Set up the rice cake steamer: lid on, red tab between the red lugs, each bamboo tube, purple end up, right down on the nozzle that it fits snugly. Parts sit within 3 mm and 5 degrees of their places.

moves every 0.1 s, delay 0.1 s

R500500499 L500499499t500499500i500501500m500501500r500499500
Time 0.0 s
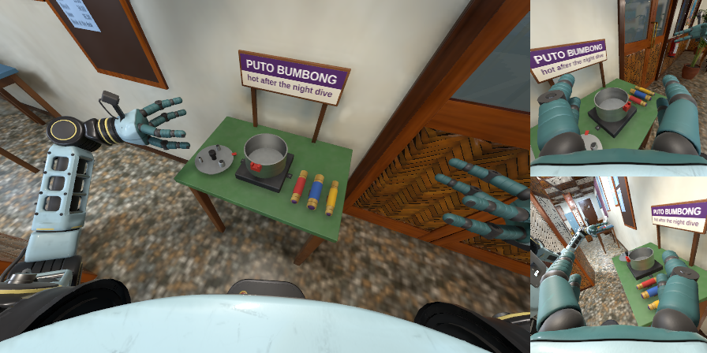C555 R580564287418507557557530577112t519434631i519566631m481566631r481434631e591606205 L446573342595507531531504405112t519566631i519434631m481434631r481566631e396599254

R496503505 L500505502499498500500t500488500i500512500m500512500r500488500
R489508514 L500514507497495501500
R482513526 L501521511495490501500t500489500i500511500m500511500r500489500
R476518538 L501523512492485502500t500489500i500511500m500511500r500489500
R472520546497501499500 L501522511490481502500t500489500i500511500m500511500r500489500
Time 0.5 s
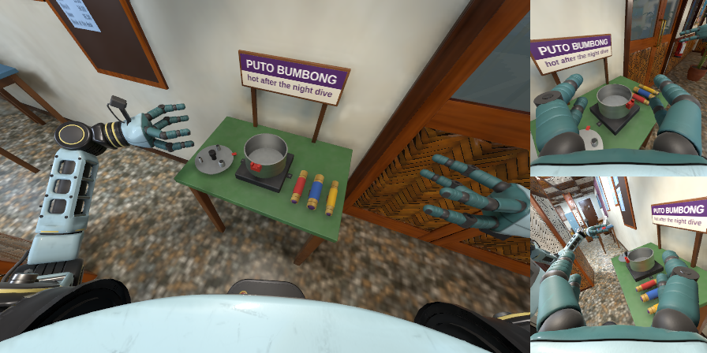C555 R575568296418507557556530577112t519434631i519566631m481566631r481434631e591607208 L446579345591510540540498409089t519552631i519447631m481447631r481553631e396600252

R471521549494503498500 L501520511489480503500t500489500i500511500m500511500r500489500
R470522549490505496500 L502519510489479503500t500489500i500511500m500511500r500489500
R469523549488506495500 L502520511489479503500t500489500i500511500m500511500r500489500
R467524547485506495500 L502520511489479502500t500494500i500511500m500511500r500489500
R464526544484507494500 L502521511489479502500t500495500i500504500m500504500r500496500
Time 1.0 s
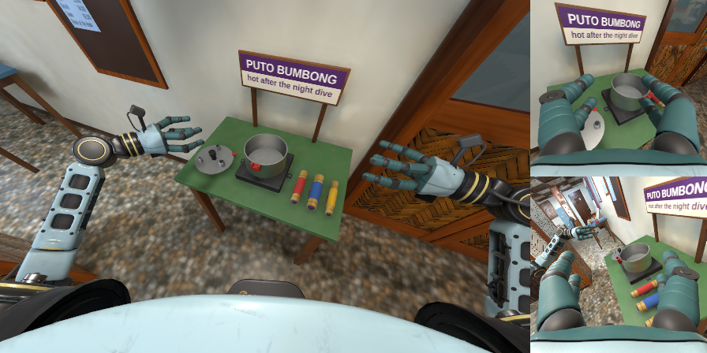C555 R561578318421520558561538570112t519434631i519566631m481566631r481434631e600605219 L447589351574523563567486427056t519535631i519463632m481463632r481537632e394599245

R462528539482508494500 L502521511489479503500t500497500i500505500m500505500r500495500
R459530533482508493500 L502520511489480503500t500496499i500505499m500505499r500495499
R458531528482508493500 L502520511490480503500t500490498i500515497m500515497r500485497
R459530526483507494500 L502520512490479502500t500496499i500505499m500505499r500495499
R466525522487506495500 L502520512489479503500t500502500i500498500m500498500r500502500
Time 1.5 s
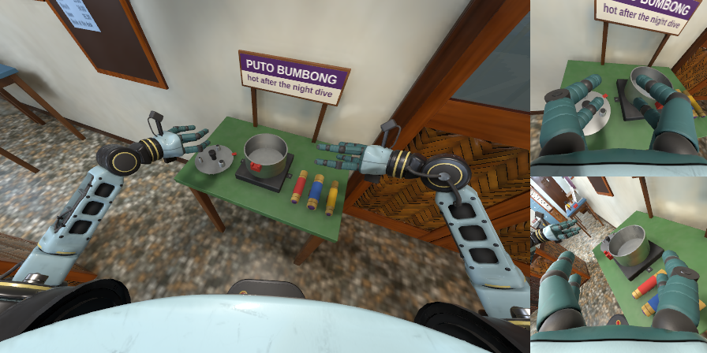C555 R543592334430543557571549551112t519434631i519566631m481566631r481434631e609599237 L447599357550537578586479454037t519527630i519474630m481474630r481526630e394599245

R475518518 L502519513489479503500t500505501
R484511512 L502519512489479503500i500495501m500495501r500505501
L503519512489478503500
L503519512489478503500
R500500499500500500500 L503519512488478503500
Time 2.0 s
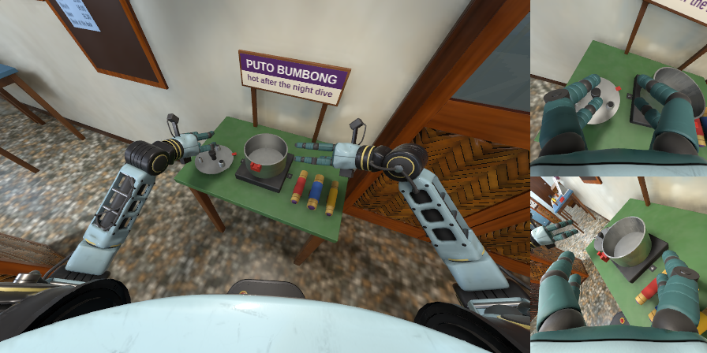C555 R536598339433548557574550545112t519434631i519566631m481566631r481434631e606600245 L448608363523552582597477488048t519532631i519468631m481468631r481532631e407608253

L502519512488479503500
L502519511488479503500
L502518511489479503500
L502517510489479503500
L502516510489479503500
